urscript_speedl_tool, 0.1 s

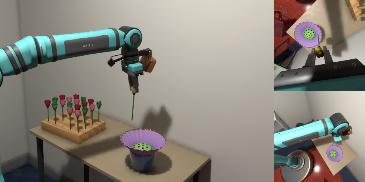R 11 389 1182, 14 99 9, -47 -1 88, 25. Base. Camera 735, 2 32 95, 100 -6 0

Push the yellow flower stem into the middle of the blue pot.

speedl(in_tool([-0.030, -0.173, 0.104, 0.00, 0.00, 0.00]), a=5)
rq_move(202)
set_base([0.000, 0.000, 0.00])
